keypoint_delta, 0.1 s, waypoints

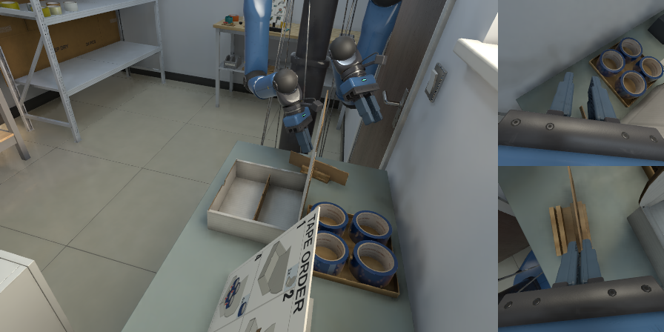R 225 515 828, 41 87 -28, -56 0 -83, 8. L 375 365 762, 38 64 -66, -87 0 -50, 24. Base. Camera 607, 4 59 81, 100 -7 0

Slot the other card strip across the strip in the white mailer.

R500512501507500511491500488 L499500500 B500500500
